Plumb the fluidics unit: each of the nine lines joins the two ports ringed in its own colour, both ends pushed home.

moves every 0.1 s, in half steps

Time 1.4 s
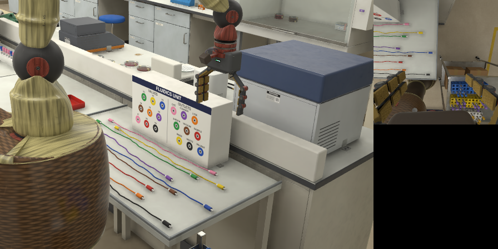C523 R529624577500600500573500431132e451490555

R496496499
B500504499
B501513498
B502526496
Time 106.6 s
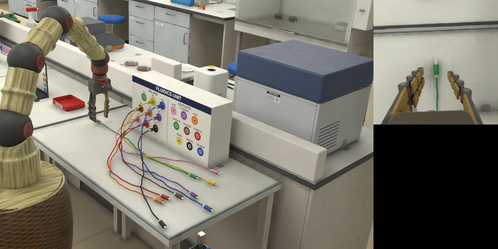C523 R404709758496600504573501568058e386584668

hold
R499498498500500500467
R501500497
R501502497
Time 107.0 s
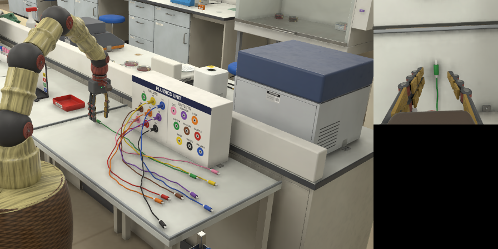C523 R404710758496600503573501568058e386584669

hold
R501500496
R501500496501502497500
R501502497
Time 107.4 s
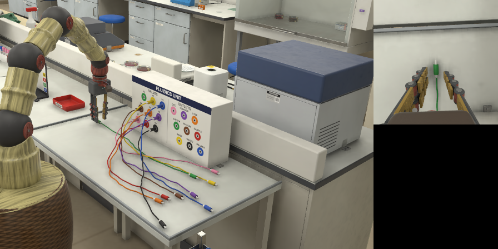C523 R405711757496600504574500568038e386584669

R499502498
R499508498
R501514497
R501516497
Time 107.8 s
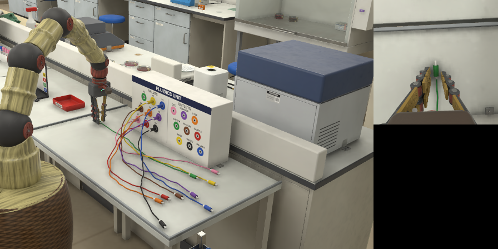C523 R405713758497600504574500567025e386586669

R501512497
R499508496
R499504496
hold
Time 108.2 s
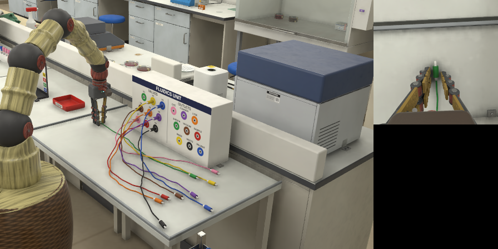C523 R405715758497600504574500567025e386587670

R499502498500500500475
hold
R499504496
hold
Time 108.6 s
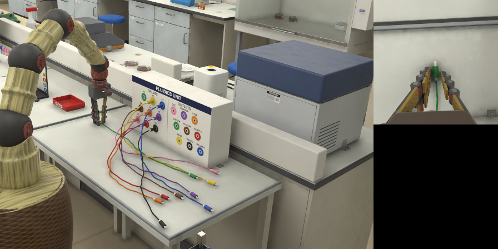C523 R405715758497600503574500567024e386587671

hold
hold
R502502499
hold
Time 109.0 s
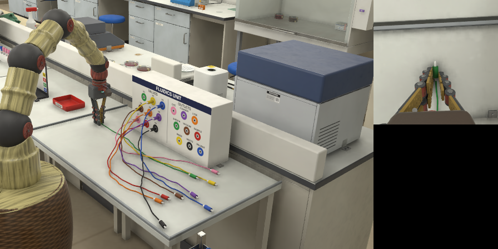C523 R404715758497600503574500567012e386587671

hold
hold
hold
hold
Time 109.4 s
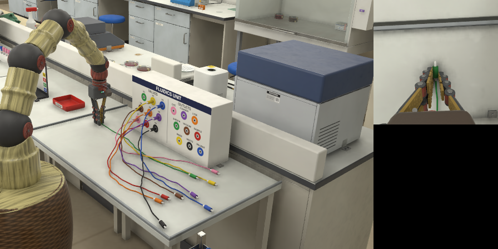C523 R404715758497600503574500567012e387587671

hold
hold
hold
hold
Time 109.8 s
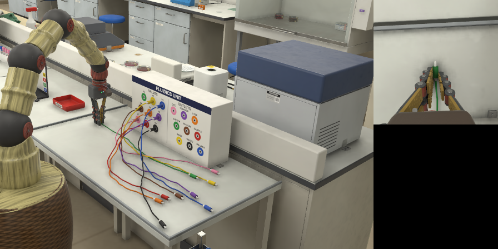C523 R404715758497600503574500567012e387587671

R497490491
R491478480
R482452464500504500500
R475432451500510500500
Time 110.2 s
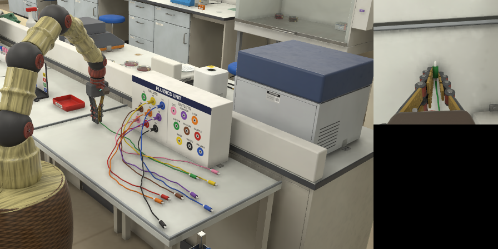C523 R402710753497600504575499566012e385583667

R478420442500526500500
R487422437500542500500
R503424434499554503500
R518428433499558503500
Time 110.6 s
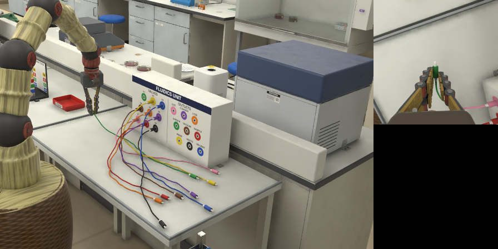C523 R400697742498600506589499545012e382570652

R534432432498562501500
R545438432498562501500
R554446434498562501500
R563450435498560501500
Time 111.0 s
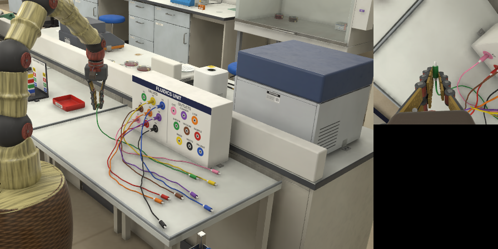C523 R410684727500600506600500499012e382561639

R565452436498562501500
R568452437498562501500
R573454446499562498500
R581460458499560498500
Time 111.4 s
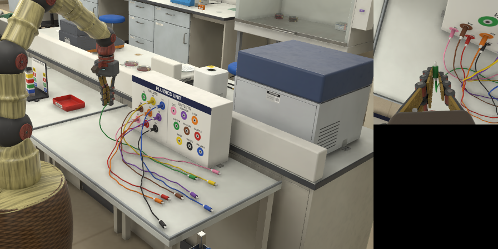C523 R424675716502600505590500457012e384557629

R588470485497558499500
R592478511498554501500
R587490534499542498500
R577498542501526497500
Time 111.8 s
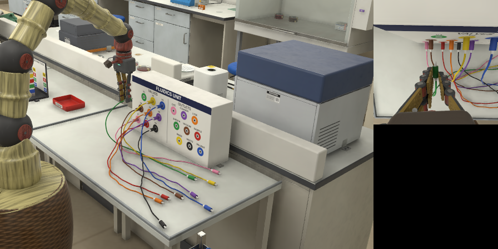C523 R440672718503600503572500431012e391559633

R554500537
R534500525
R515498512502500499500
hold
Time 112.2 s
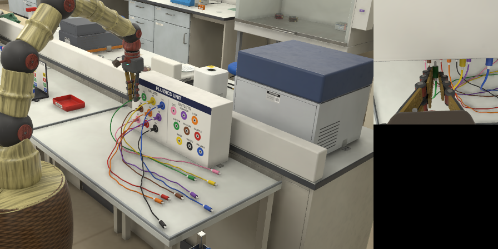C523 R449672725504600503569500427012e396563639

hold
hold
hold
hold
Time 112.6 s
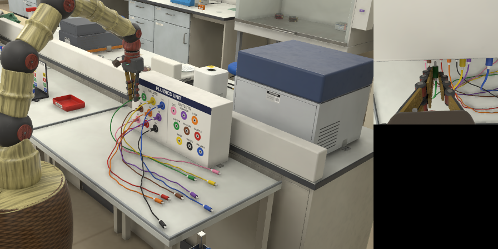C523 R449672725504600504569500427012e396563639

R501496497
R501496497
hold
hold
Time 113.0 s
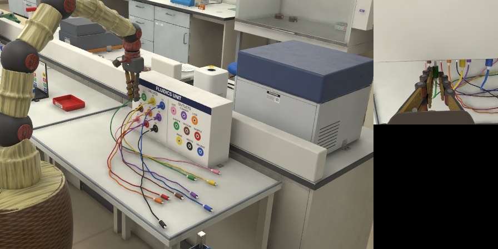C523 R449672725504600504569500427012e396563639

R502496499
R507496502
R509496503498500501500
R509498503
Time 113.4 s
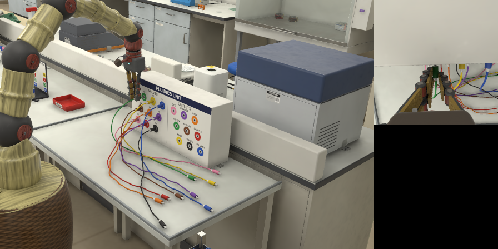C523 R450672726503600503569500427012e397564640

R508498504
R508496504
R508496504
R508498504
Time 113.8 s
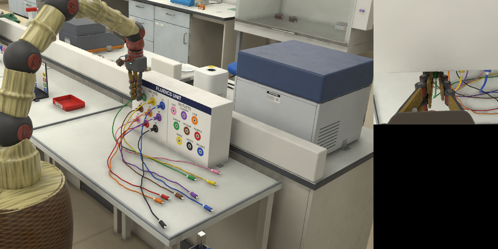C523 R452672727503600502569500427012e398565642

R508496504
R508496506501500497500
R510496505503500497500
R511494507
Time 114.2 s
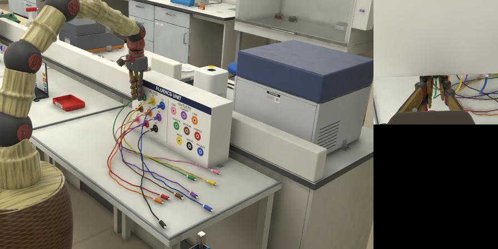C523 R453672728504600503569499427012e399566643

R511494507
R514494510
R514494510
R508496504
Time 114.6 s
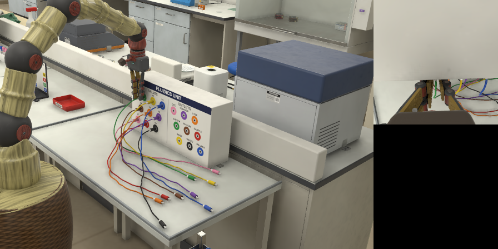C523 R454672729503600502569499427012e400567644

R502496499502502499500
R501496497
R499496496
hold
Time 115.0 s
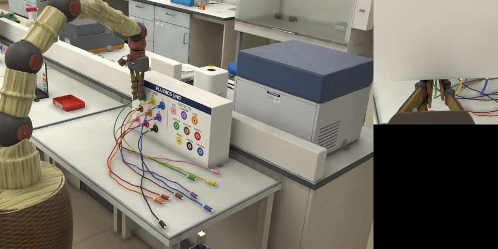C523 R454672729503600503568500427012e400566643

hold
hold
R499496496500500500513
hold
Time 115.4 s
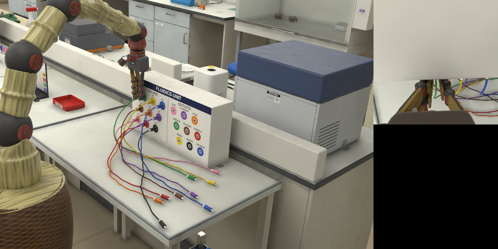C523 R454672729503600503568500427012e399566643

hold
hold
hold
hold
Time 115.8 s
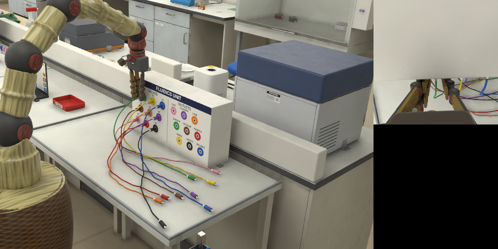C523 R453672729504600503568500427025e399566643

R498494494500500500509
R494484489
R488468477
R485446454502504499500
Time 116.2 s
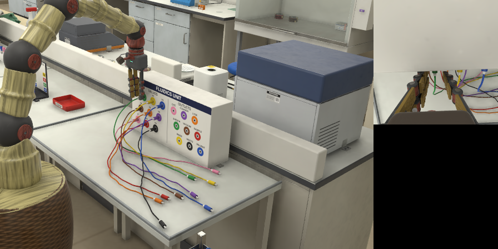C523 R452669726504600503568500427034e398564641

R492436427503512501500
R520450403503526503500
R549478389504540505500
R573504389504552507500
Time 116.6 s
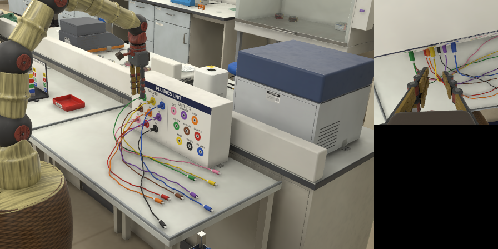C523 R457661706502600506551503414034e394557627

R583518394504556507500
R585524396506558504500
R583522396507558502500
R582520392507558502500
